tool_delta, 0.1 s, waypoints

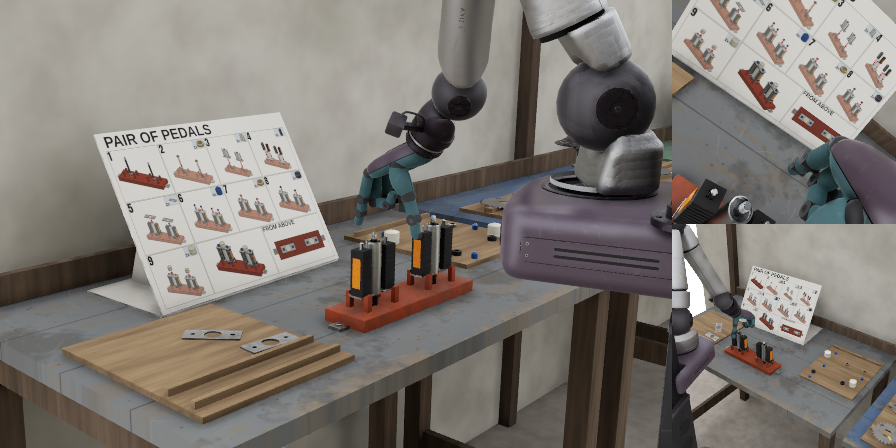R 80 320 1305, 0 100 1, -72 -1 70, 71, tips 15 -12 123, 16 103 125, 6 43 74, -10 40 66, -21 39 59. Base. Camera 1261, 0 24 97, 100 -1 0

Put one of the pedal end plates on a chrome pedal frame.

R502500498500500499498t500505501i499499500m500500500r500500500l501500500 B500500500
